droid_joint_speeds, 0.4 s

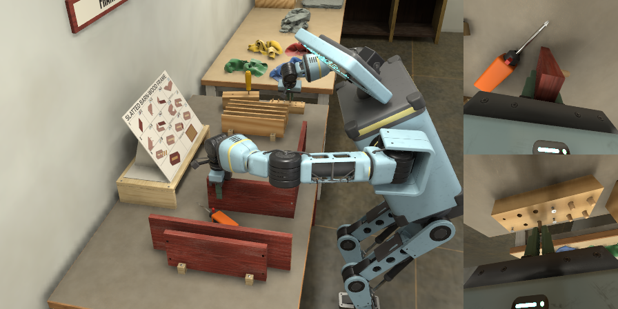R joints 114 95 -96 100 59 -86 -73, 359 -695 71, -7 -50 -86, 99 -13 0, 6. L joints 123 15 -104 63 -81 80 40, 628 108 71, 0 0 -100, -13 -99 0, 19. Torso joints 367. Base. Camera 431 1433 1117, 9 -83 -55, -100 -9 -3

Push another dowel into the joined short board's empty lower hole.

[0.16, -0.04, 0.32, 0.09, 0.32, -0.42, -0.10, 1.00, 0.00, 0.00, 0.00, 0.00, 0.00, 0.00, 0.00, 1.00, 0.000, 0.000, 0.000, 0.000]
